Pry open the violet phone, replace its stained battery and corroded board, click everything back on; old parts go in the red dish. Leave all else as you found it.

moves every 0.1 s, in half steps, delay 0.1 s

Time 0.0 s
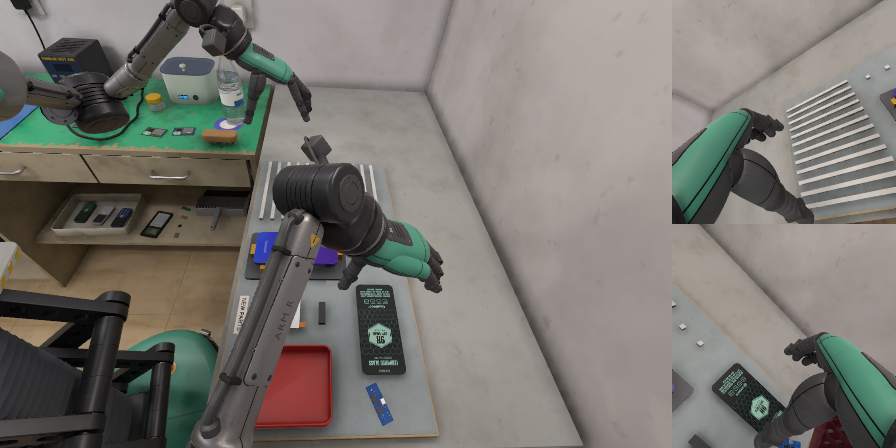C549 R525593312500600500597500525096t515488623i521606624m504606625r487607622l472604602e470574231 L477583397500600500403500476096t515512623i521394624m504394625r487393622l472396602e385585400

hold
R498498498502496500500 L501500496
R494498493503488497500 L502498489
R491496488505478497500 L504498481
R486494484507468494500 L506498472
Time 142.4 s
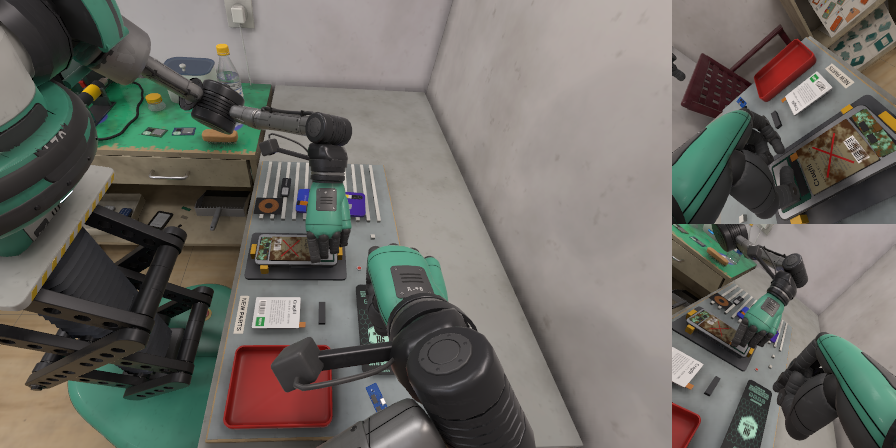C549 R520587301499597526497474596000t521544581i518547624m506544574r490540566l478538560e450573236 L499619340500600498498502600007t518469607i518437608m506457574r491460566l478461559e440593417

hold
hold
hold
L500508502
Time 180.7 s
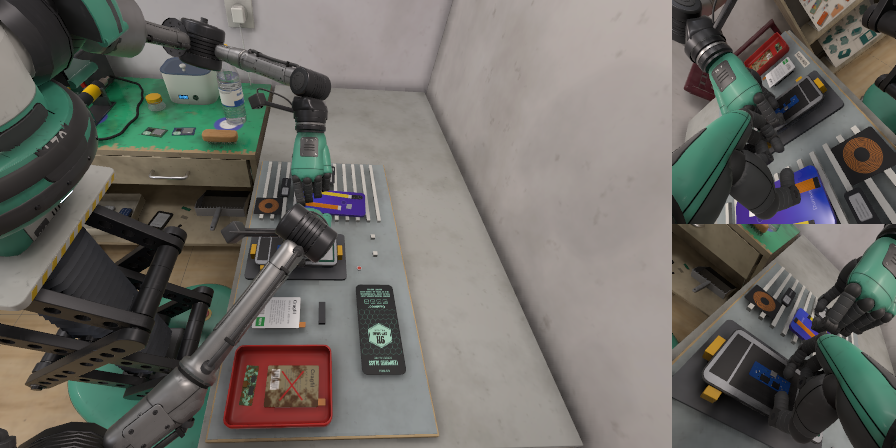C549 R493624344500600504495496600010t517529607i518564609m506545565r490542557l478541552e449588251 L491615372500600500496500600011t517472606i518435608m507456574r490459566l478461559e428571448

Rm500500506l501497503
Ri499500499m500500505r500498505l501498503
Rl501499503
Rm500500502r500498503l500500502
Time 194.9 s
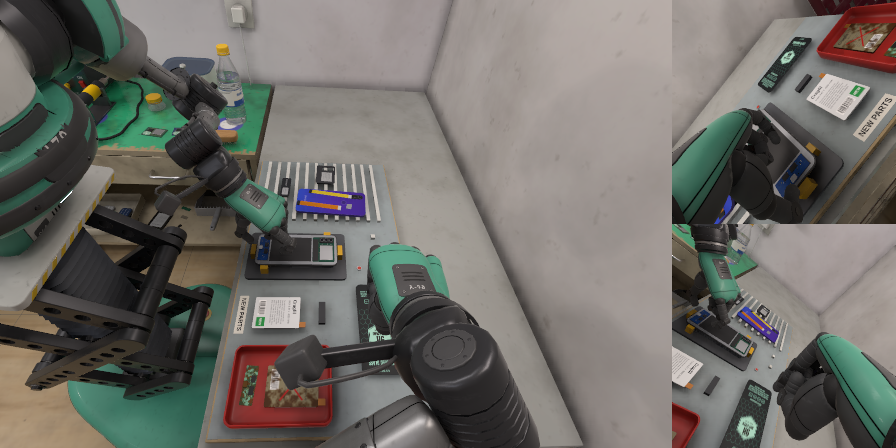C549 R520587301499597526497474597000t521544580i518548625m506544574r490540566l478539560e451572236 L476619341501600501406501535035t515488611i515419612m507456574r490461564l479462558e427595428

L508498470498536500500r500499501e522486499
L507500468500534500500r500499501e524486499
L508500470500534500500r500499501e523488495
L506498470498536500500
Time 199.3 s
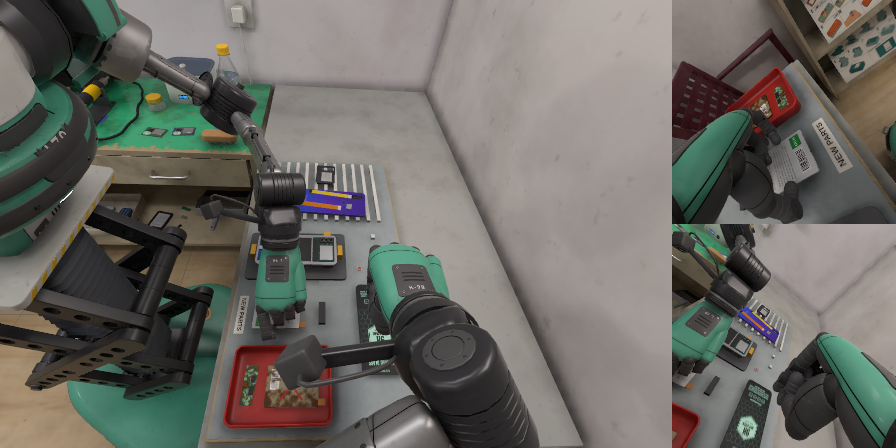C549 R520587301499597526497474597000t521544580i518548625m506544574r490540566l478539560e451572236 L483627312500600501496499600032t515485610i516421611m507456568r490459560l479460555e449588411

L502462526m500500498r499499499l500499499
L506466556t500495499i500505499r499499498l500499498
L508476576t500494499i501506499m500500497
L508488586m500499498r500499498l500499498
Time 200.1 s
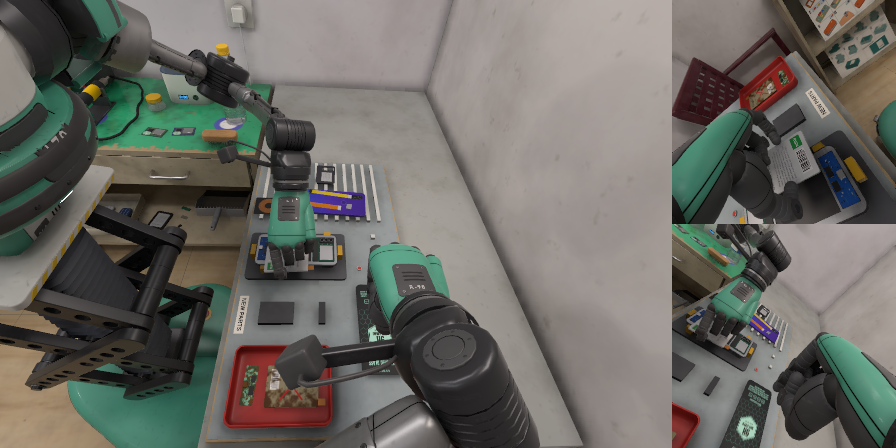C549 R520587301499597526497474597000t521544580i518548625m506544574r490540566l478539560e451572236 L485619337501600500496500600032t515485610i516421611m507455564r490457557l478458552e442582430

L503512526
L502506510
hold
hold
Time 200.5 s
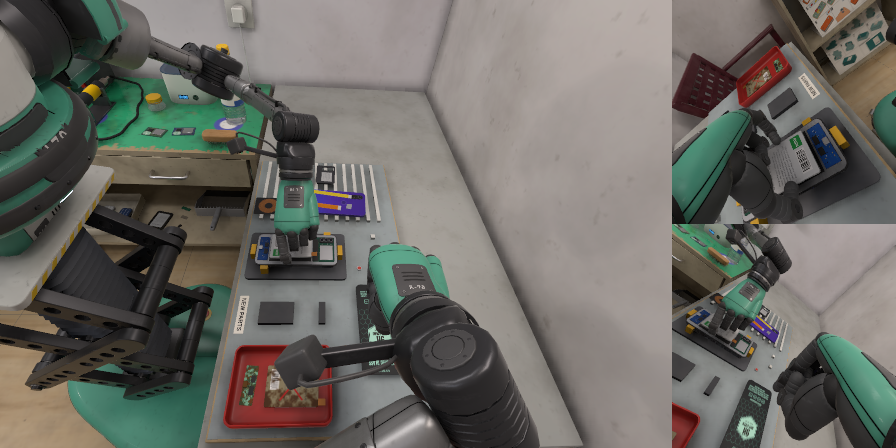C549 R520587301499597526497474597000t521544580i518548625m506544574r490540566l478539560e451572236 L486621344500600500497500600032t515485610i516421611m507455563r490457556l478458551e438581434

L499506496502498502500
L499512494507496503500
L497510497
L500506498
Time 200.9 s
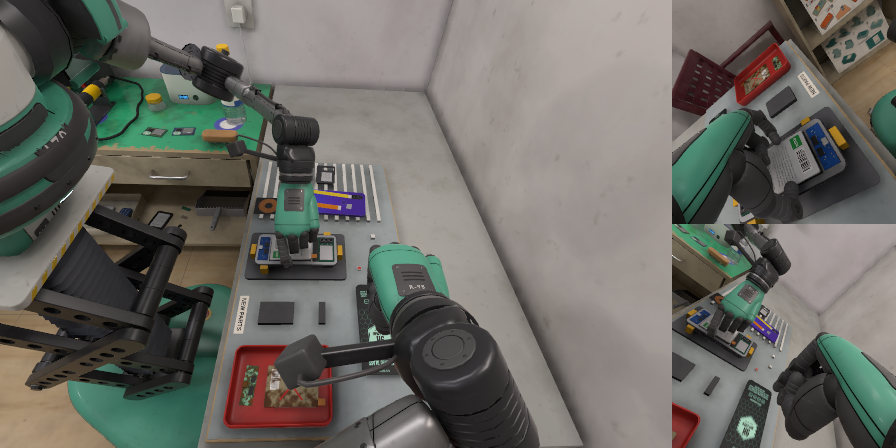C549 R520587301499597526497474597000t521544580i518548625m506544574r490540566l478539560e451572236 L486623344499600503495497600032t516485610i516421611m507455563r490457556l478458551e439582433

hold
hold
hold
L498502500500500500500t500496500i500502500
L498500500t500499500i500500501
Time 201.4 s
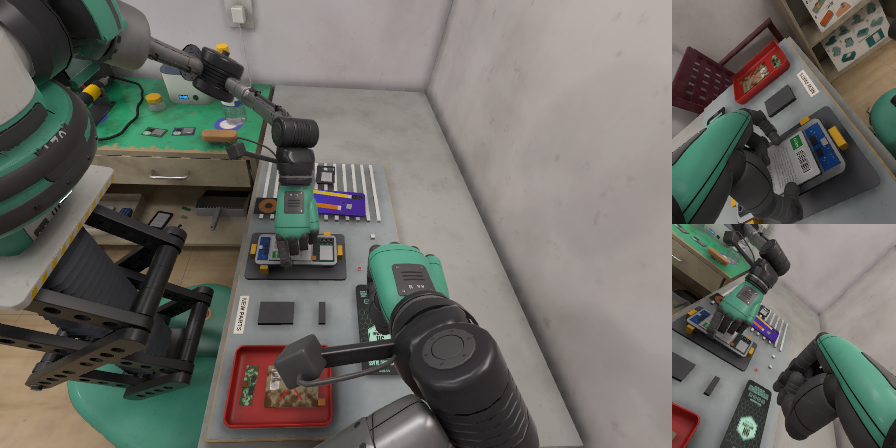C549 R520587301499597526497474597000t521544580i518548625m506544574r490540566l478539560e451572236 L486623343499600503495497600033t515486610i516422611m507455563r490457556l478458551e439582433

Lt500501502i500499502
L500498500t500502503i500498503
L500498500t500502503i500497504
Lt499502503
Lt500501501
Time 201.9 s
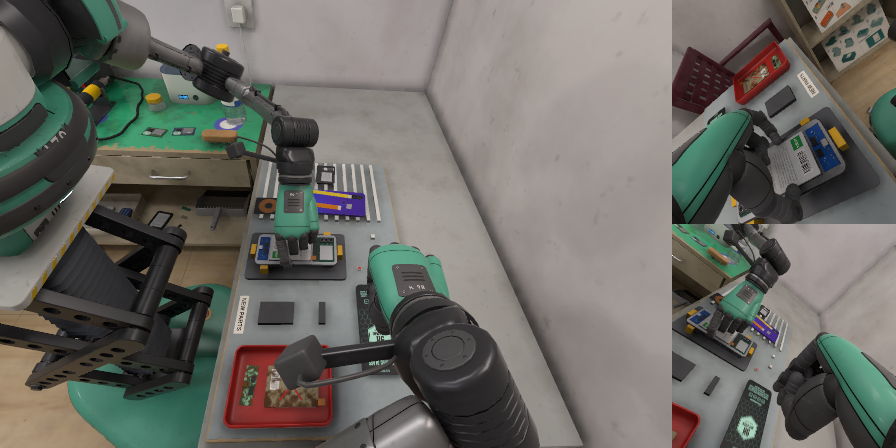C549 R520587301499597526497474597000t521544580i518548625m506544574r490540566l478539560e451572236 L486622343499600503495497600035t515488613i516421613m507455563r490457556l478458551e439582433

Li500498502
L500500500t501498496i499496500m499501511r500503510l501503508
L502488500500498500500t501492492
L510476498500494500500t501489493
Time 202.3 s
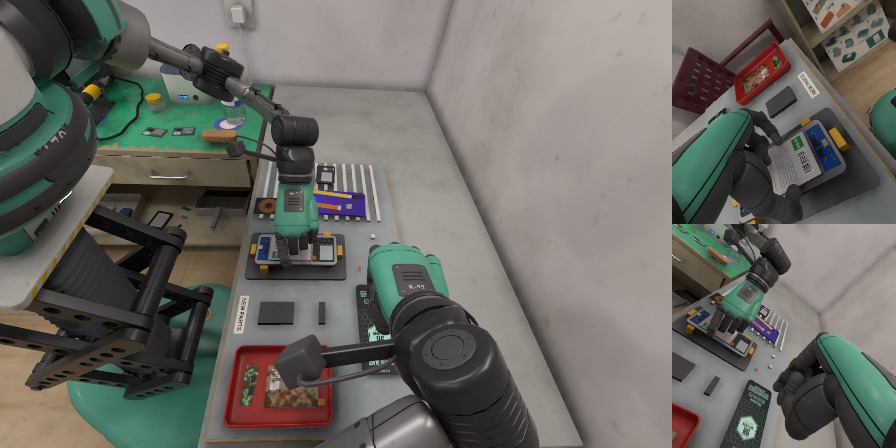C549 R520587301499597526497474597000t521544580i518548625m506544574r490540566l478539560e451572236 L486622343499600503495497600034t516487612i516419615m506457569r490459561l479460556e439581433

L534472495498484498500t501490496
R497500503 L555478490498476498500t501491499
R484510514504500501500 L567488490498472498500t501492500e524494480
R469520527508500500500 L571496489496472499500
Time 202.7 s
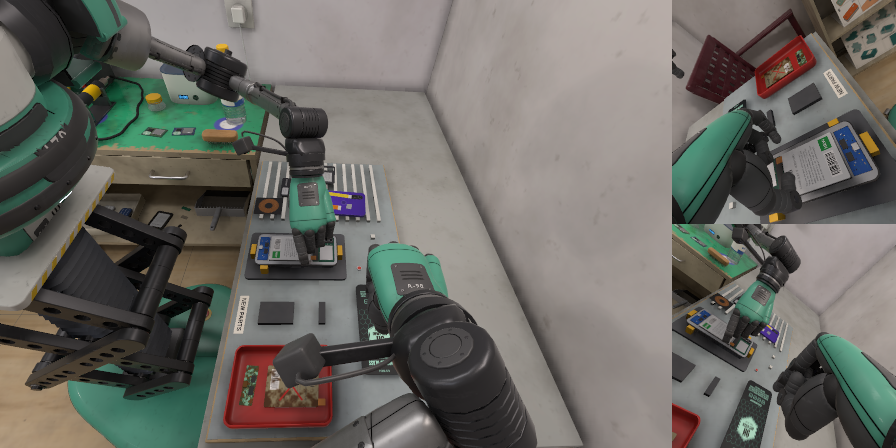C549 R519588302499596527497473596000t521544580i518548625m506544574r490540566l478539560e450573236 L496617342500600501479499598022t517474607i515417614m506456574r490460566l479461559e443580430

R450532543514500499500 L571500489495472497500
R436542557518500500500 L569500489497472497500
R429546562521500502500e448540487 L567504490497472497500t500499500
R428546564521500502500 L565514490495470497500t499508499i500503499
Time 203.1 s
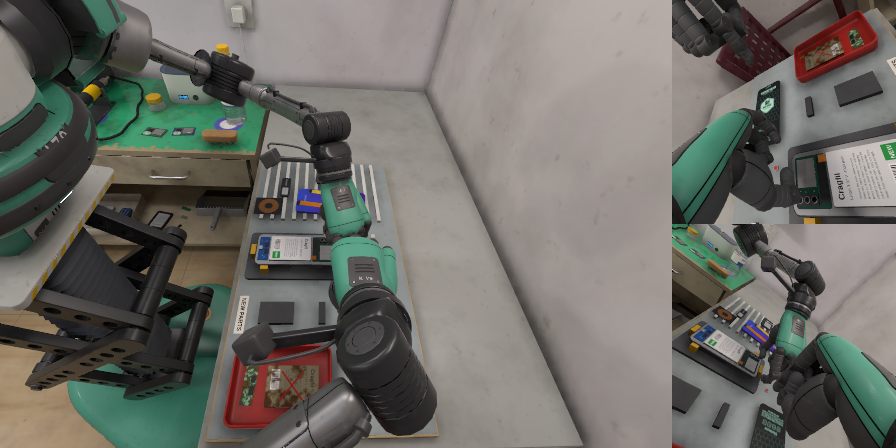C549 R508595312499593537497463593000t521544580i518548625m506544574r490540566l478539560e443580234 L510617339501600499461501592019t517470607i515417614m506456574r490460566l479461559e447580426

R428546564521500502500 L558530492495470497500t499503498i501511496m501500498r500499498l500500498
R430546564520500500500 L544544495497472497500t500502500i501504494m501500500r500499500l501500500
R429546562520500500500 L524544497498480498500t501493501i501506495l500500501
R427546563519500502500 L508536498500488498500t501493501i501506497m500500501r500500501l500500501
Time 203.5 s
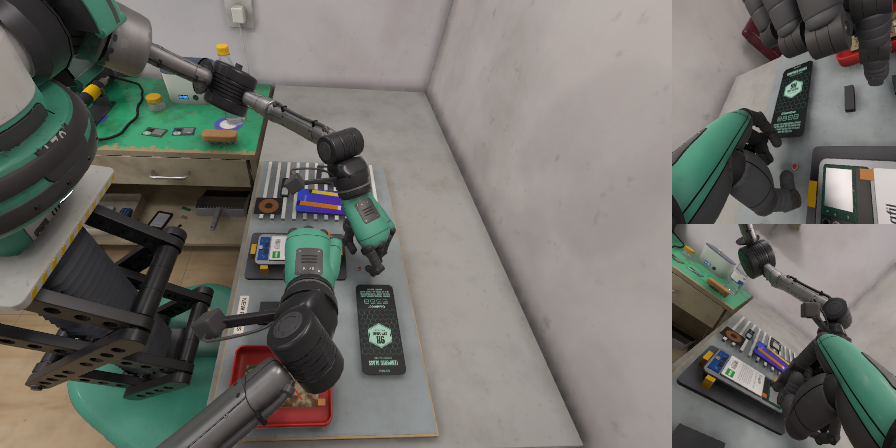C549 R491606328499586552497448586000t521544580i518548625m506544574r490540566l478539560e429590233 L522625338502600496442504581018t517473606i516424609m507456574r490459566l479461559e448584419

R428546564519500502500 L500522500i501509499
R431546562520500500500 Li501512500
R448542546516500499500 Lt500502498i501505498m500500499r500500499l501500499
R467532527510500500500 Lt499507500i500501500m499500500r500501500l501500500
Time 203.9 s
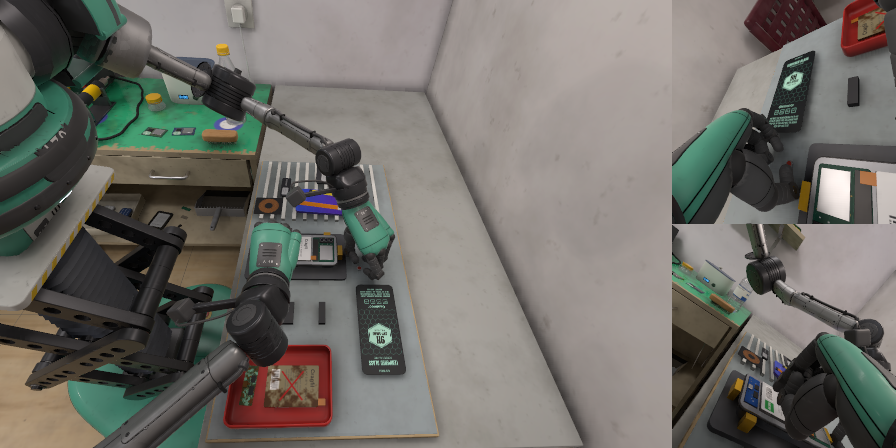C549 R477616341498578563498437578000t521544580i518548625m506544574r490540566l478539560e419598237 L522628338503600496440505580006t518468606i518436608m507456574r490459566l479461559e448585419

R486520513 Lt500502500i500503500
Lt500498501i500503501m500500501
R498500500
Lt501496498i501505498m500500499r500499499l500500499
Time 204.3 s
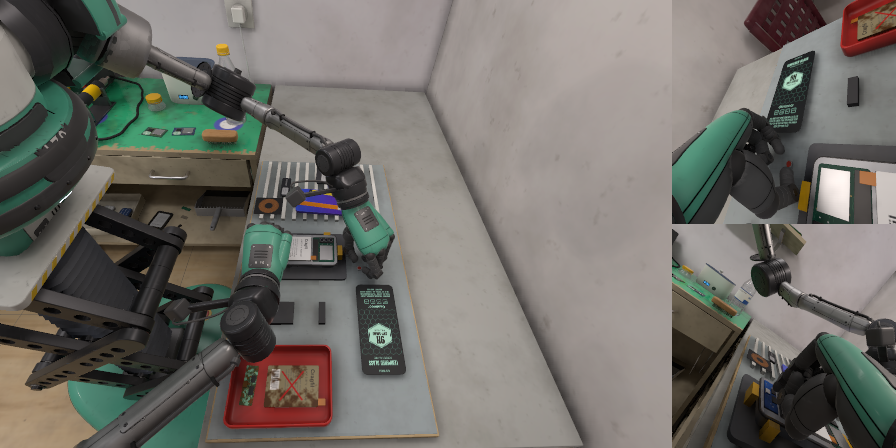C549 R476618343498577564498436577000t521544580i518548625m506544574r490540566l478539560e417600239 L522628338503600496440505580007t517469607i518438608m506457574r490460566l479461559e448585419

Lt500499500i500501500m499500500r500499500l500500501
Lt501497498i501504498m500500499r500500499l500500499
Lt500501501i500499501m500500501r500500501l500500501
hold
Li499498501
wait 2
R502506500 L502504500498500500500
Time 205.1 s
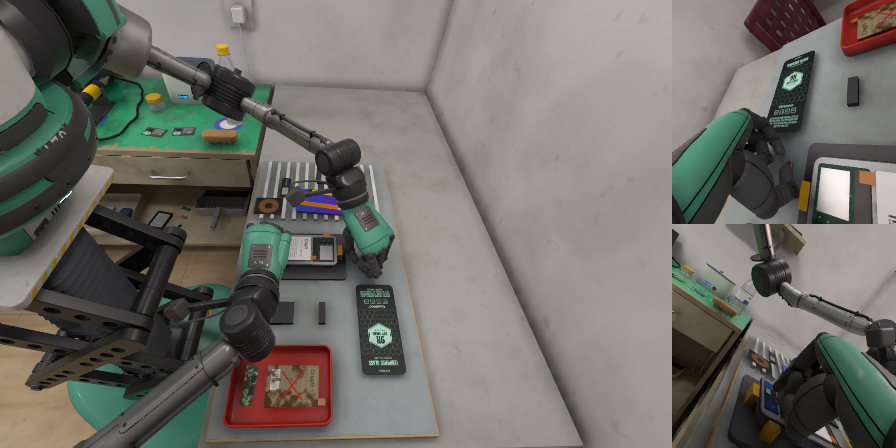C549 R475618343498577564498436577000t521544580i518548625m506544574r490540566l478539560e417599238 L522628338503600496440505580005t518468606i518439608m506457574r490460567l479461560e448585419

R502514502502500500500 L502508502
R502516502 L500510502
R500514500 L500508500
R500514500i499500500 L500508500
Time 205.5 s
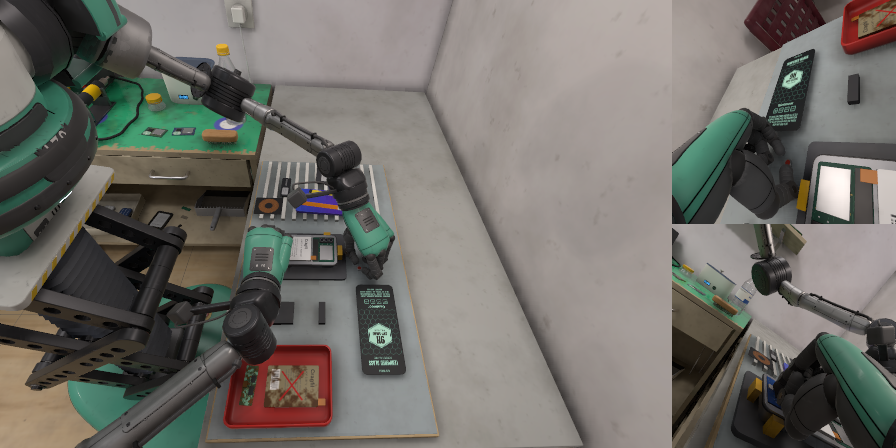C549 R476620343498576565498435576000t521544580i518548625m506544574r490540566l478539560e417600239 L522629338503600495440505580005t518468606i518439608m506457574r490460567l479461560e447585419

R500518500 L500506500
R500520502i500498499 L500504500
R500520502
R500502502
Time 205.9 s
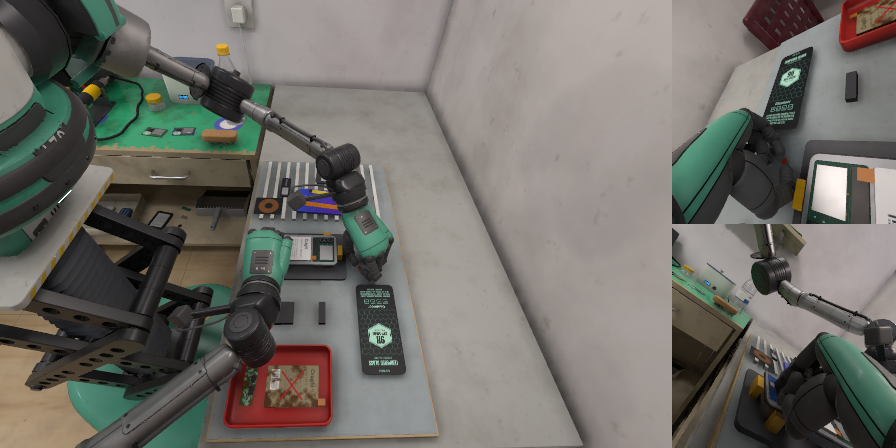C549 R476621343498576565497434576000t521544580i517551626m506544574r490540566l478539560e416601240 L522630338503600496440505580005t518468606i518439608m506457574r490460567l479461560e447586418

R503484503
R515474505i501495499
R529474502i501495499
R545486501i500499500e537496512
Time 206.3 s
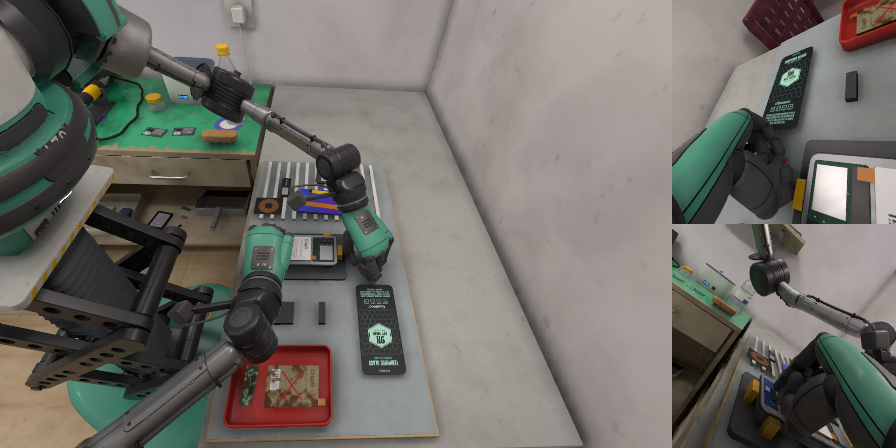C549 R478618343498576565498435576000t521544580i517548624m506544574r490540566l478539560e419600240 L522630338503600496440505580005t518468606i518439608m506457574r490460567l479461560e447586418

R553496501i500501500
R545504501 Lt499500501
R529510502
R513514501
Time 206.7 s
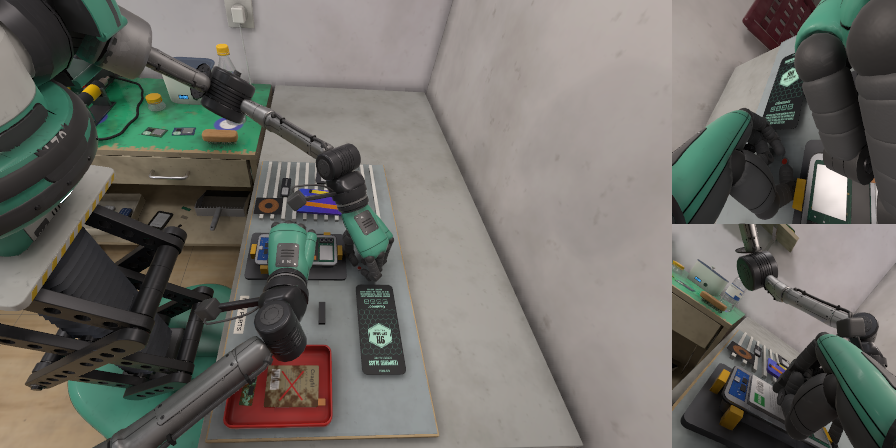C549 R487617343498576565498435576000t521544580i518546624m506544574r490540566l478539560e425600243 L522630338503600496440505580005t518468606i518439608m506457574r490460567l479461560e447586418

R502514500i499502501
R500514500
R500514500
R500518500i500501500
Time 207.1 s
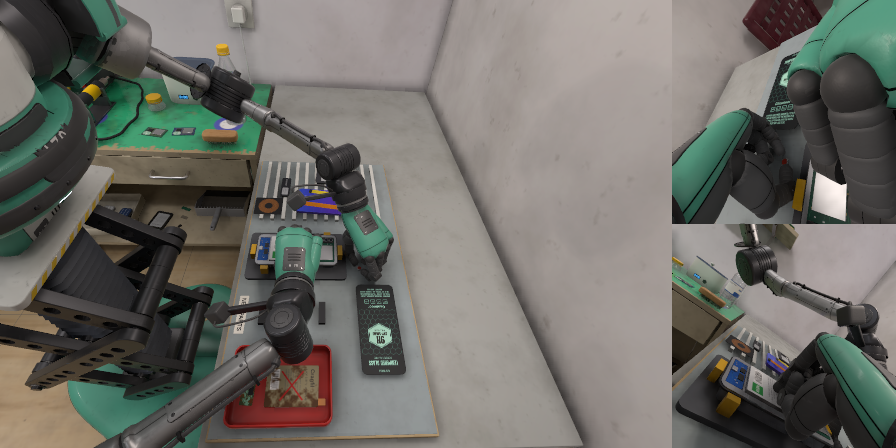C549 R488620343498576565498435576000t521544580i517547624m506544574r490540566l478539560e425601245 L522630338503600496440505580005t517468607i518439608m506457574r490460567l479461560e447586418

R500522500
R500526502
R500528502
R501528504496500501500
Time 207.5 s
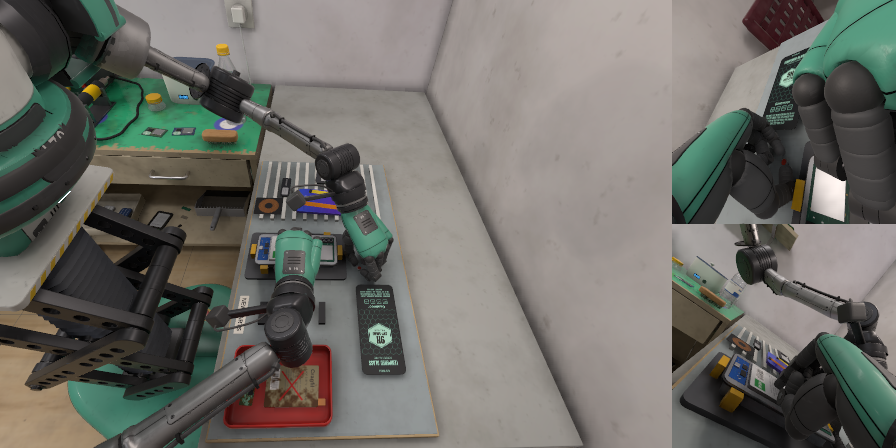C549 R488621343498575566497434575000t521544580i517551625m506544574r490540566l478539560e425601245 L522630338503600496440505580005t517467607i518439608m506457574r490460567l479461560e447586418

hold
Ri500495499 Lt501500500
Ri501494499
R499522506 Lt501497500i500503500
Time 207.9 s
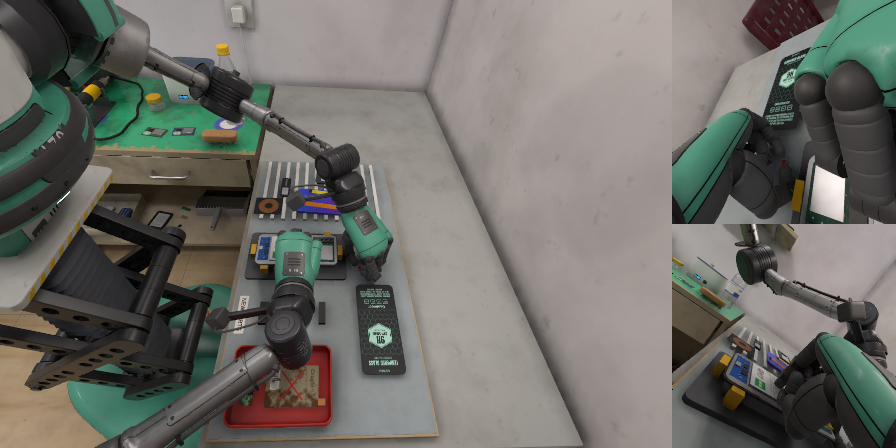C549 R488621343498575566497434575000t521544580i516553626m506544574r490540566l478539560e425601245 L522630337503600496440505580005t517467607i518439608m506457574r490460567l479461560e447586418

R499504506i501494498 Lt501495500i501505500
R501484504i501492497
R506474489 Li500505500
R509472465 Li500505500
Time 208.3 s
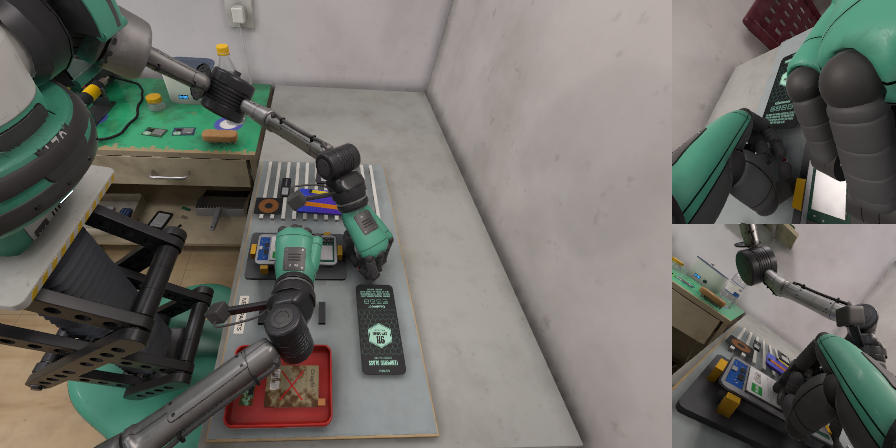C549 R488619343498576565497435576000t521544580i518545623m506544574r490540566l478539560e426601245 L522630338503600495440505580000t518464606i519443608m506457574r490460567l479461560e447586419

R515482444i500501500 Lt499502499i500502499m500500499r500500499l500500499
R518494429 Lt500500498i501503498m500500497r500500497l501500497
R521498424
R519500426e496480472 Lt501496499i501503499m500500497r500500497l501500497
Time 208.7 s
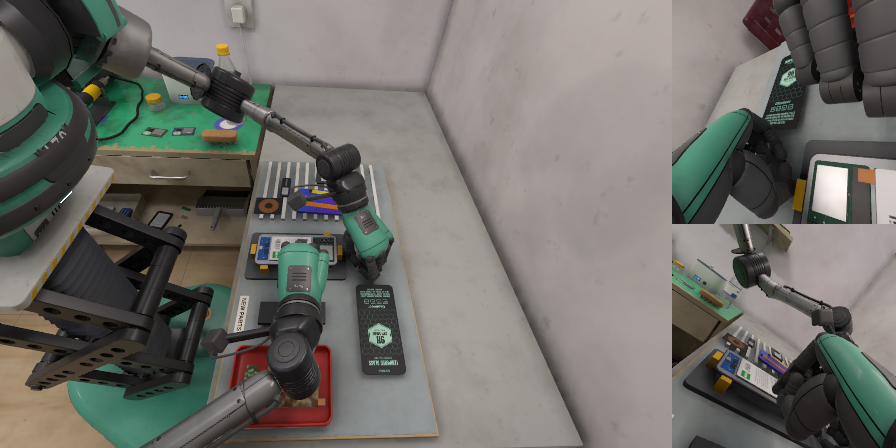C549 R492616330498576565498435576000t521543580i518544623m506544574r490540566l478539560e425598240 L522631338503600496440505580000t518465606i519445608m506457572r490460565l479461558e447586418

R514500442 Li500503499m500500497r500500497l500500497
R510500459 Lm500500497r500500497
R506500478 Lt500497499m500500497r500500497l500499498
hold
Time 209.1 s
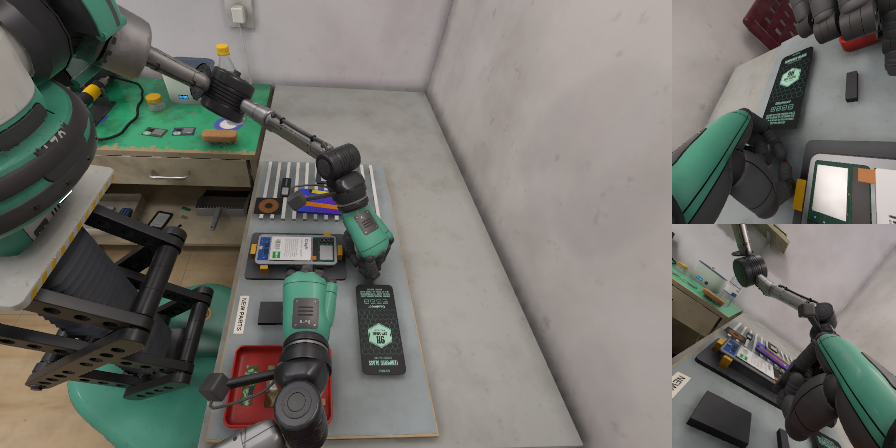C549 R495615319498576565498435576000t521543580i518544623m506544574r490540566l478539560e424595235 L522630338503600495440505580000t518465606i519444608m506457569r490460561l479461555e447586418

hold
Lm500499499r500499499l500499499
hold
L500498500
L500496500
L500490500
